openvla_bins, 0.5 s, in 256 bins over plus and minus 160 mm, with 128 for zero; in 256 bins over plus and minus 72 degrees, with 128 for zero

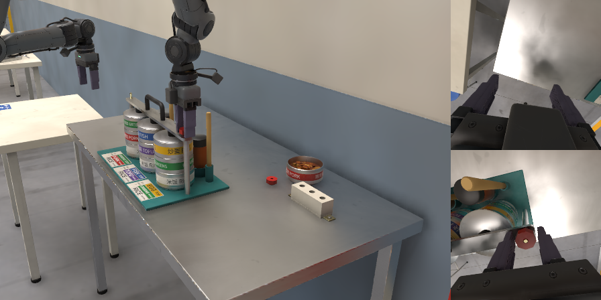R -104 -53 1142, 0 93 37, 49 32 -81, 41. L -530 -259 1699, 0 93 38, 66 29 -69, 94. Base. Camera 583, 0 -93 -38

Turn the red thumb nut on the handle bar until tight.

128 128 128 129 47 97 2 128 128 128 128 128 128 255 128 128 128
